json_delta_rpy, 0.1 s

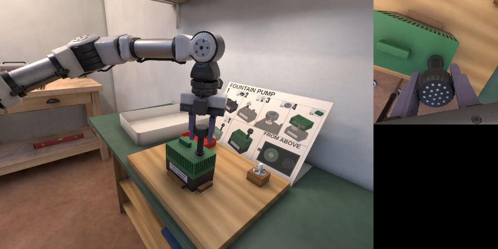R 763 -269 1037, 1 0 -100, 59 -81 0, 39. Base. Camera 465 -595 1259, 56 73 -39, 81 -59 4

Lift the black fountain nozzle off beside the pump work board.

{"arm": {"rotation": {"roll": -0.3, "pitch": -0.1, "yaw": 12.3}, "grip": 0.27}}
